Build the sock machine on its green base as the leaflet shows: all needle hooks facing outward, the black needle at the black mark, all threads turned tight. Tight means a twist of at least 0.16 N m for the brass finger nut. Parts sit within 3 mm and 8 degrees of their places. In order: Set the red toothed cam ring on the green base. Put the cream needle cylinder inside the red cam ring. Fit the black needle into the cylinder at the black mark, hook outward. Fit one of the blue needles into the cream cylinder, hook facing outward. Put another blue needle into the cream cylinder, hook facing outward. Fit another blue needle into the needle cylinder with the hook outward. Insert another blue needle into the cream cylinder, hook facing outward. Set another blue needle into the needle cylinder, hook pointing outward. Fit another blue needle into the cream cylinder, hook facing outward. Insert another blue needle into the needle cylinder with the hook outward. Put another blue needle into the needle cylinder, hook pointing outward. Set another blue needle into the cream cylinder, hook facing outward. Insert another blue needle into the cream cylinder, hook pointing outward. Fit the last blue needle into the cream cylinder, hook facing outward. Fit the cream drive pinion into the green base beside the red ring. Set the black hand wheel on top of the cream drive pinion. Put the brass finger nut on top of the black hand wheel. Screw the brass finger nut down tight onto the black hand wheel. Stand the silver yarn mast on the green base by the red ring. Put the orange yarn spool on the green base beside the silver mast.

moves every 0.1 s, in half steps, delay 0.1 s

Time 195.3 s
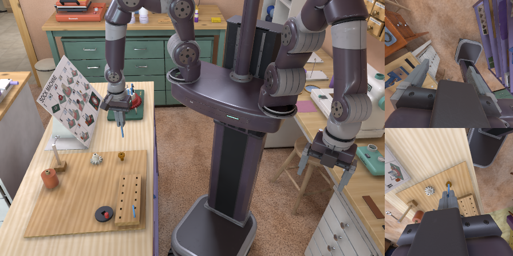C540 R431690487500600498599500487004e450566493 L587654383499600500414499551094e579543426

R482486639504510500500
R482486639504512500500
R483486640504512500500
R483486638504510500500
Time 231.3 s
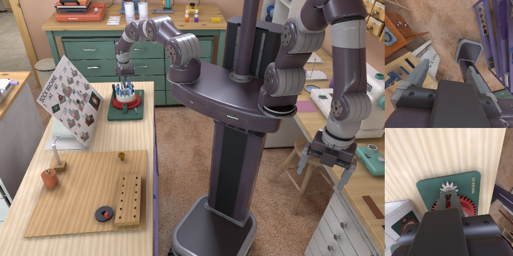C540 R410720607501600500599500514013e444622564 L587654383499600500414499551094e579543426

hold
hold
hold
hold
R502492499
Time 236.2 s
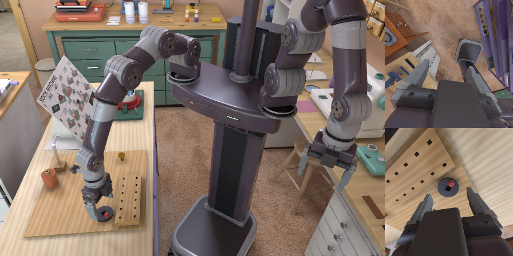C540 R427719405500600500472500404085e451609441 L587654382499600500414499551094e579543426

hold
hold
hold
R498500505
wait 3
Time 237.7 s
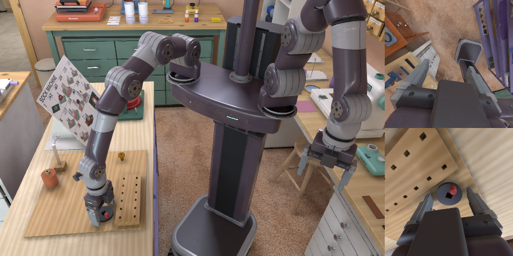C540 R427730405500600500470500404085e450618441 L587654382499600500414499551094e579543426

R500498500500500500460
R501498502500500500460
R499498503500500500490
R499496503500500500490
R501486502500500500490
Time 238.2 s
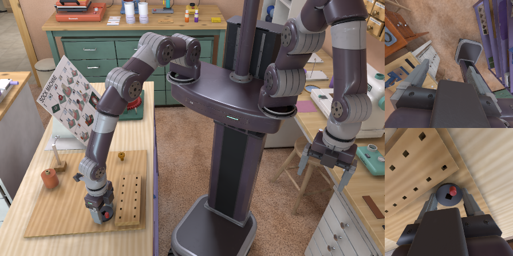C540 R427730405500600500470500404062e450618441 L587654382499600500414499551094e579543426

R500474504500502500500
R498464528500514500500
R495456554500528500500
R493456586500544500500
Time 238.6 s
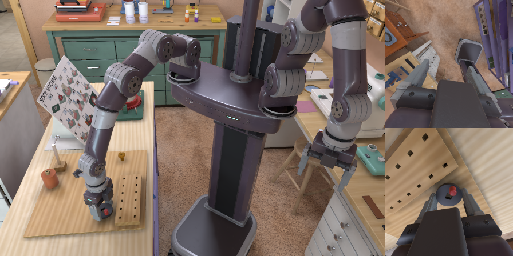C540 R426726407500600500467500406062e450613442 L587654382499600500414499551094e579543426

R490460610501558497500
R489466622501564497500
R488468624502564499500
R489472626502566499500
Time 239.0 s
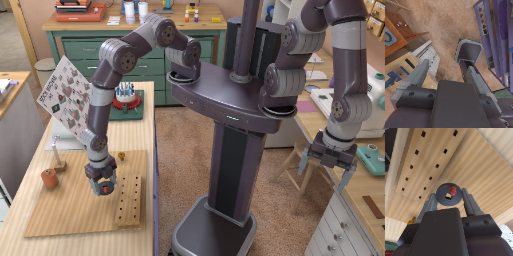C540 R425718428500600499434499425062e445599452 L587654383499600500414499551094e579543426

R489474626502566499500
R492476627502566499500
R490476628502568499500
R490478628502568499500
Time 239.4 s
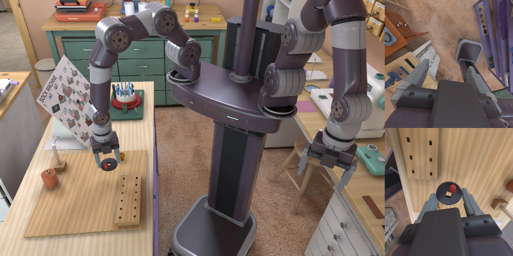C540 R422712454500600499407499464062e440589468 L587654382499600500414499551094e579543426

R489480626504566498500
R489480626504566498500
R490480628502568499500
R492480627502568499500
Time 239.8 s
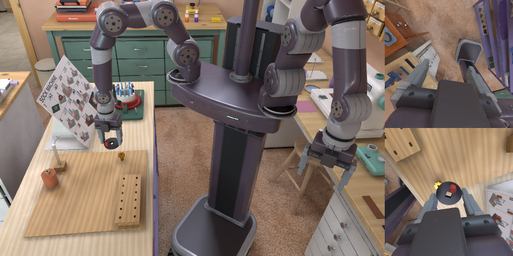C540 R420708480500600499401500513062e436583486 L587654383499600500414499551094e579543426

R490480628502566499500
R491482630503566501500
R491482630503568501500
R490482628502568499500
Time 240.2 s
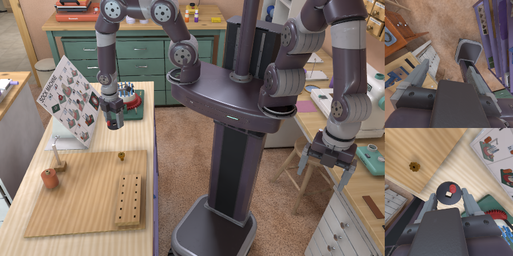C540 R418704506500600499418501558062e435580507 L587654383499600500414499551094e579543426

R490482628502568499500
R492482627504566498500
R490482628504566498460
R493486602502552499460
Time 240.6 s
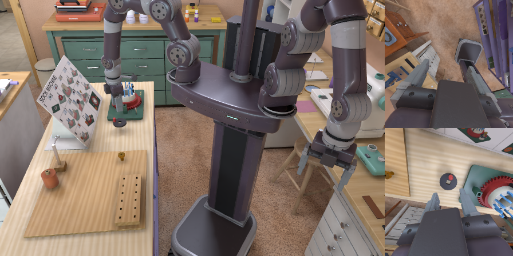C540 R416700533500600499455501589052e439578525 L587654383499600500414499551094e579543426

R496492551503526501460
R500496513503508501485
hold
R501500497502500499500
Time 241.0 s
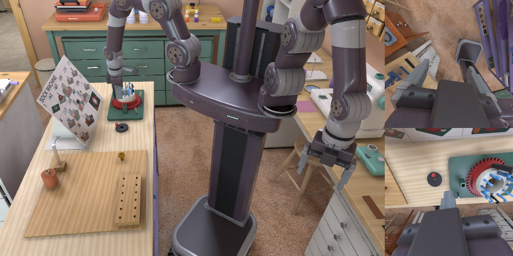C540 R415698546500600499477501597000e441579532 L587654383499600500414499551094e579543426

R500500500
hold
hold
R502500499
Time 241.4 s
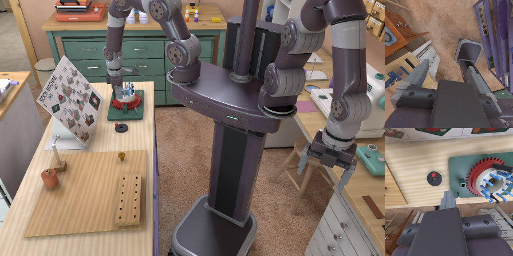C540 R415699546500600500477500597000e440579532 L587654383499600500414499552094e579543426

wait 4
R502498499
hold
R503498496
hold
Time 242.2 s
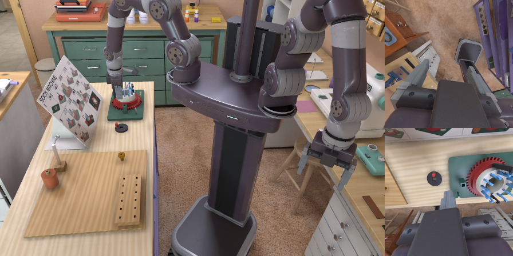C540 R415699546500600500477500597000e440579532 L587654383499600500414499551094e579543426

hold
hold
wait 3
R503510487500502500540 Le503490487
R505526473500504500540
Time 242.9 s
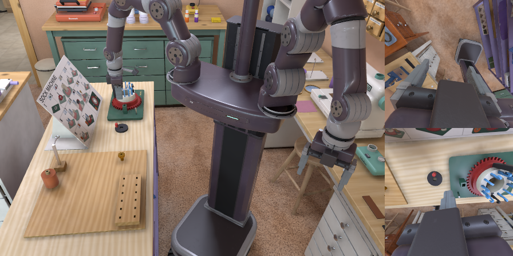C540 R415699545500600500477500597000e440579532 L587654383499600500414499551094e579543426

R506550450500508500540
R508572431500510500540
R507578438501508502529
R505574457499506503500
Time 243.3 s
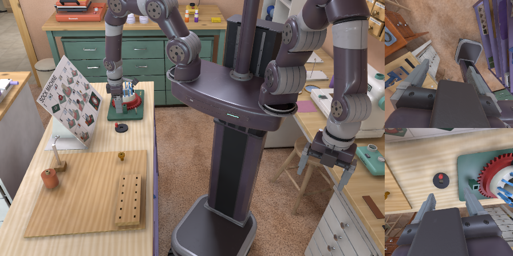C540 R416709536501600500483500598080e435586528 L587654383499600500414499551094e580541425

R505554479
R504534494
R502516499
R502504499
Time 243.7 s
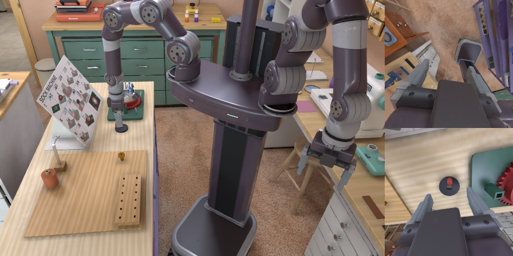C540 R417721530500600500485500599085e430596526 L587654383499600500414499551094e580541425

hold
hold
hold
R500510500500496500500
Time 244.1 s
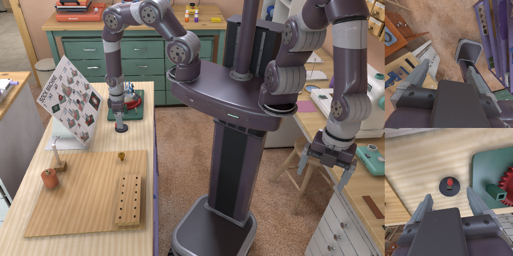C540 R417722530500600500485500599085e430597526 L587654383499600500414499551094e580541425

R499524503500494500500
R499538503
R500544500500498500500
R502536499
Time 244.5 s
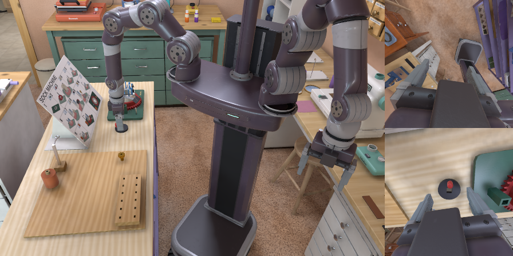C540 R416727531500600500483500598085e429602527 L587654383499600500414499551094e580541425

R502522499
hold
R502500499500500500460
R503498501500500500460
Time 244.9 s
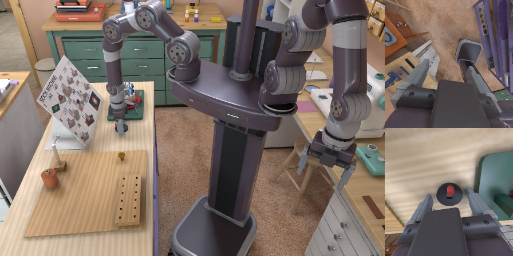C540 R416732530500600500482500598085e428607527 L587654383499600500414499551094e580541425

R501500502500500500460
R500500500501500502490
R500498500501500502490
R502488499500500500490
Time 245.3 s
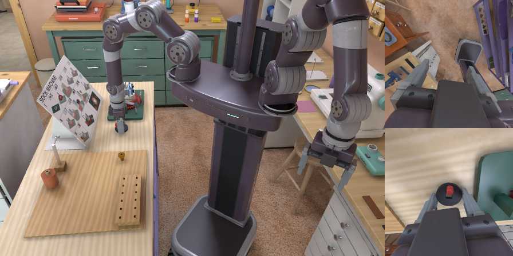C540 R416732531500600500482500598062e428607527 L587654383499600500414499551094e580541425

R501472502
R501442506500504500500
R501414515500508500500
R497398535499518498500
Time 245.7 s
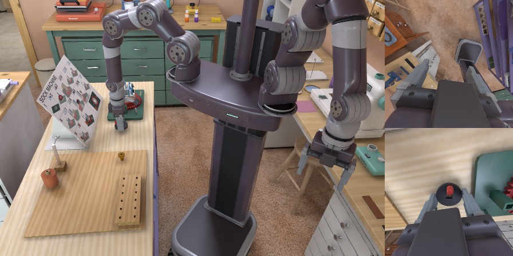C540 R416726531499600500483500599062e430601527 L587654383499600500414499551094e580541425

R496396555499528498500
R494404579499538498500
R493420593501546497500
R492434605501554497500
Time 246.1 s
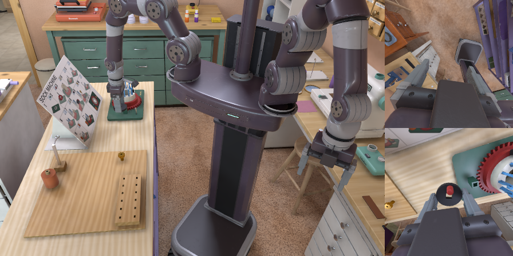C540 R415705542499600499501501600062e437583532 L587654383499600500414499551094e580541425

R493446611502556499500
R491456616502560499500
R492464618502560499500
R492474620502560499500
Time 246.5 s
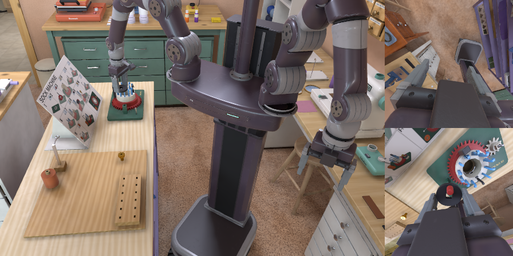C540 R414693564500600499541501591062e443578542 L587654383499600500414499551094e580541425

R491484621503562501500
R491500621503562501500
R493518615503560501500
R494550601503552501500
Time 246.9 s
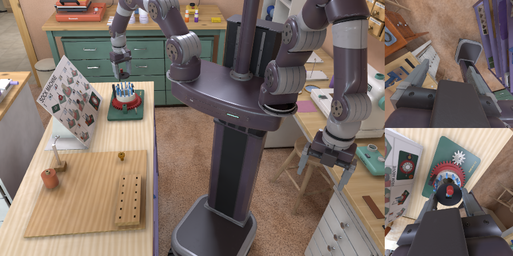C540 R412690589500600499576500565062e445585554 L587654383499600500414499551094e580541425

R495578580503542501500
R498586550503526501500
R498578523503512501500
R501556506
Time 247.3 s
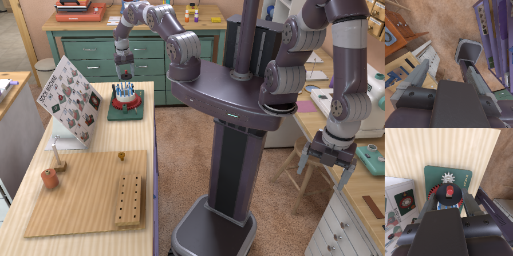C540 R410704606501600499592500540062e445606563 L587654383499600500414499551094e580541425

R502534499501502502500
R502514499
hold
hold
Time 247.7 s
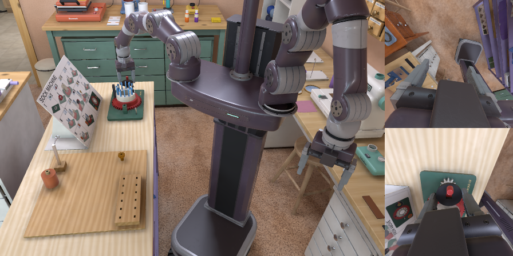C540 R410713607500600499593500538062e445614564 L587654383499600500414499551094e580542425

hold
hold
R501498497
hold
R501498497
hold
R501498497
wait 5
R501498497503500501500
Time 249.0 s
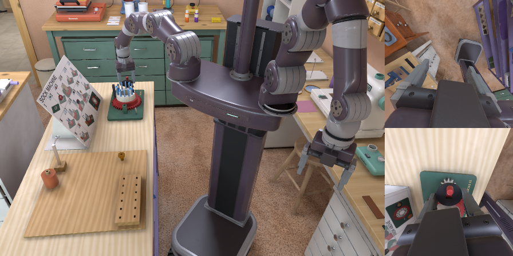C540 R410713607500600500593500538062e445614564 L587654383499600500414499551094e580541425

R498498496
R498500496
R499504498
R502508499
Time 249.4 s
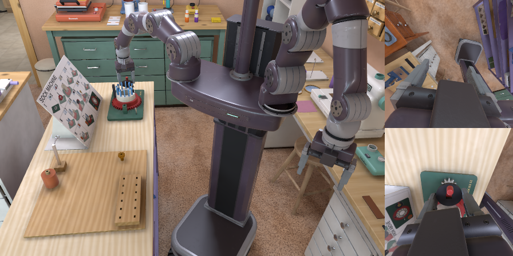C540 R410713607500600501593500538062e444614564 L587654383499600500414499551094e580541425

R502508499
R501508497
R501508497
R502506499
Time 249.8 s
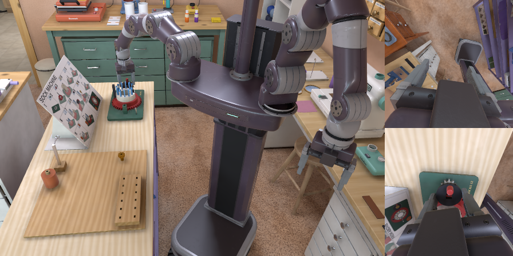C540 R410716607500600500593500538062e444616564 L587654383499600500414499551094e580541425

R502506499
R502508499
R501510497
R499508498
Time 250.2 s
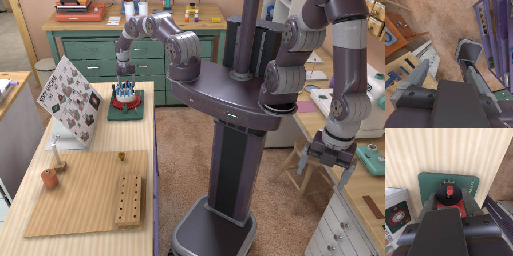C540 R410718607500600500593500538062e444618564 L587654383499600500414499551094e580541425

R501508497
R502508499
R502508499
hold
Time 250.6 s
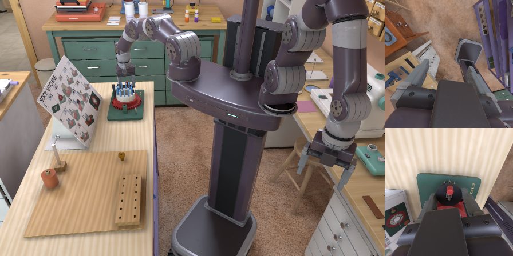C540 R410720607500600501593500538062e444620564 L587654383499600500414499551094e580541425

R501502497
hold
hold
R500498500
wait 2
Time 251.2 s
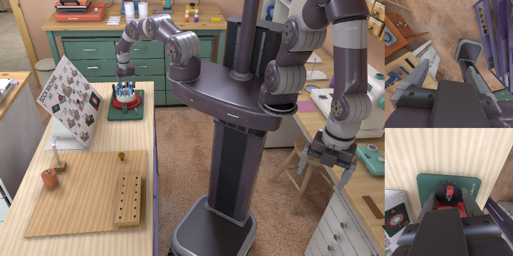C540 R410720607500600501593500538062e444621564 L587654383499600500414499551094e580541425

R501498497
R501498497500500500513
hold
hold
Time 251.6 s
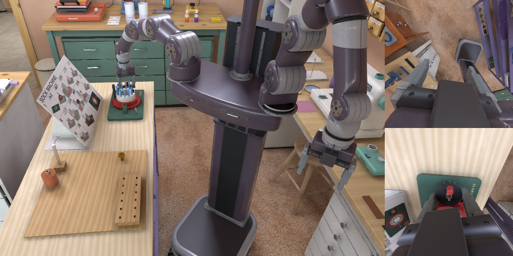C540 R410720607500600500593500538068e444621564 L587654383499600500414499551094e580541425

hold
hold
R502490499
R503482496
R503466496503498501500
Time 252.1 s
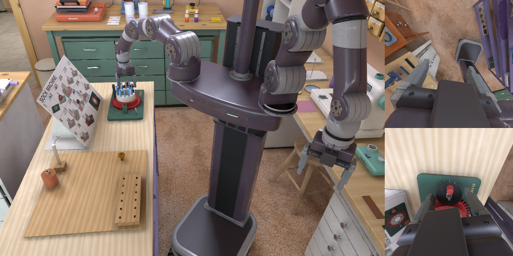C540 R410719607500600500593500538075e444621564 L587654383499600500414499551094e580541425

R501448497
R501424488500498500500
R505406473497494499500
R509408442499484498500
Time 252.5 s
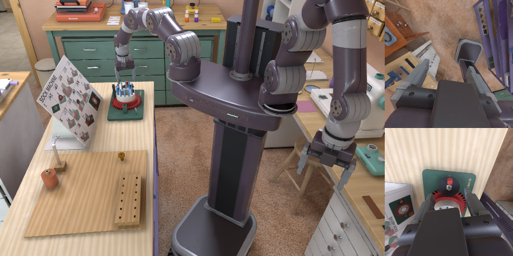C540 R410707606499600502592500539075e444610563 L587654383499600500414499551094e580541425

R514428406499476498500
R518458379499470498500
R519484368497466499500
R520502365497464499500
